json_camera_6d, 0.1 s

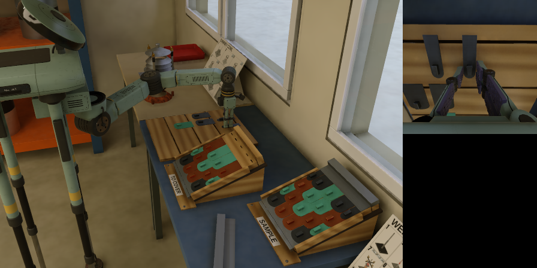R 126 -58 1918, 0 86 50, 29 48 -83, 26. Base. Camera 942, 0 -86 -50
{"arm": {"position": [0.126, -0.058, 1.918], "rotation": [0.958, -0.146, 0.248, 0.287, 0.482, -0.828], "gripper": 0.026}, "base": [0.000, 0.000, 0.000]}

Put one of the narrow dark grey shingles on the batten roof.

{"arm": {"position": [0.126, -0.057, 1.919], "rotation": [0.958, -0.146, 0.247, 0.287, 0.483, -0.828], "gripper": 0.026}, "base": [0.000, 0.000, 0.000]}
